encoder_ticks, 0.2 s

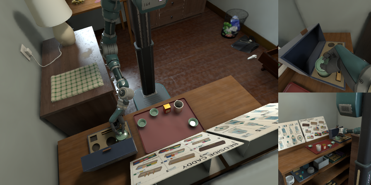R joints -3 20 -6 82 -37 -49 137, 520 -374 82, 71 1 -70, 2 -100 1, 3, tips 16 35 125, 16 61 126, 7 43 68, -10 41 61, -21 40 55. Torso joints 900. Base. Camera 884 -289 902, -58 10 -81, 33 94 -11
2009,2275,1977,2978,1630,1494,3601,3,16,35,125,16,61,126,7,43,68,-10,41,61,-21,40,55,900,0,0,2048

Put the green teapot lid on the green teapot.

2008,2275,1978,2980,1631,1493,3600,0,16,36,125,16,60,126,7,43,69,-10,41,60,-21,40,56,900,0,0,2048
